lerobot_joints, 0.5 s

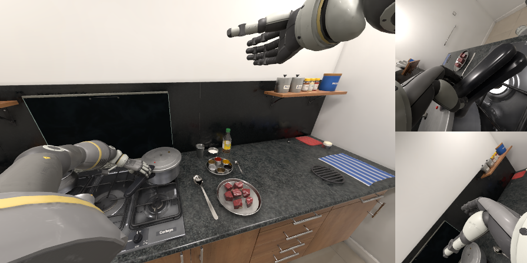R joints 97 20 -53 118 -132 69 -34, 430 129 722, 12 99 -7, 99 -12 -7, 81, tips 13 -10 103, 18 89 104, 3 90 105, -11 90 102, -24 88 86. L joints 66 75 -105 45 -10 71 50, 429 579 160, 29 -10 -95, -39 90 -21, 34, tips 9 -25 102, 17 -71 106, 4 -74 106, -10 -78 102, -23 -69 92. Torso joints 402. Camera 119 46 664, 78 47 -41, 52 -86 0
{"right_j1.pos": 97.2, "right_j2.pos": 20.3, "right_j3.pos": -53.5, "right_j4.pos": 118.1, "right_j5.pos": -132.3, "right_j6.pos": 68.7, "right_j7.pos": -34.3, "right_grip.pos": 100, "right_thumb_x.pos": 12.5, "right_thumb_y.pos": -10.4, "right_thumb_z.pos": 103.3, "right_index_x.pos": 17.8, "right_index_y.pos": 89.0, "right_index_z.pos": 104.3, "right_middle_x.pos": 3.3, "right_middle_y.pos": 89.6, "right_middle_z.pos": 105.3, "right_ring_x.pos": -10.6, "right_ring_y.pos": 89.9, "right_ring_z.pos": 102.2, "right_little_x.pos": -23.7, "right_little_y.pos": 87.8, "right_little_z.pos": 85.8, "left_j1.pos": 66.4, "left_j2.pos": 75.3, "left_j3.pos": -105.4, "left_j4.pos": 45.4, "left_j5.pos": -10.0, "left_j6.pos": 70.7, "left_j7.pos": 49.6, "left_grip.pos": 43, "left_thumb_x.pos": 8.8, "left_thumb_y.pos": -25.0, "left_thumb_z.pos": 102.3, "left_index_x.pos": 17.1, "left_index_y.pos": -70.6, "left_index_z.pos": 106.0, "left_middle_x.pos": 4.5, "left_middle_y.pos": -73.6, "left_middle_z.pos": 105.8, "left_ring_x.pos": -10.2, "left_ring_y.pos": -78.1, "left_ring_z.pos": 102.3, "left_little_x.pos": -22.9, "left_little_y.pos": -69.3, "left_little_z.pos": 92.0, "t1.pos": 402.3}

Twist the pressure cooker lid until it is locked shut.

{"right_j1.pos": 97.3, "right_j2.pos": 20.0, "right_j3.pos": -53.6, "right_j4.pos": 117.9, "right_j5.pos": -132.4, "right_j6.pos": 68.7, "right_j7.pos": -34.2, "right_grip.pos": 100, "right_thumb_x.pos": 12.5, "right_thumb_y.pos": -10.3, "right_thumb_z.pos": 103.3, "right_index_x.pos": 17.8, "right_index_y.pos": 89.0, "right_index_z.pos": 104.3, "right_middle_x.pos": 3.3, "right_middle_y.pos": 89.6, "right_middle_z.pos": 105.3, "right_ring_x.pos": -10.6, "right_ring_y.pos": 89.9, "right_ring_z.pos": 102.2, "right_little_x.pos": -23.7, "right_little_y.pos": 87.8, "right_little_z.pos": 85.8, "left_j1.pos": 65.2, "left_j2.pos": 75.0, "left_j3.pos": -105.3, "left_j4.pos": 44.0, "left_j5.pos": -8.1, "left_j6.pos": 71.1, "left_j7.pos": 49.8, "left_grip.pos": 24, "left_thumb_x.pos": 26.3, "left_thumb_y.pos": -45.0, "left_thumb_z.pos": 94.3, "left_index_x.pos": 15.4, "left_index_y.pos": -60.7, "left_index_z.pos": 105.1, "left_middle_x.pos": 1.5, "left_middle_y.pos": -55.6, "left_middle_z.pos": 100.8, "left_ring_x.pos": -11.4, "left_ring_y.pos": -73.2, "left_ring_z.pos": 102.5, "left_little_x.pos": -23.2, "left_little_y.pos": -69.5, "left_little_z.pos": 92.0, "t1.pos": 402.2}
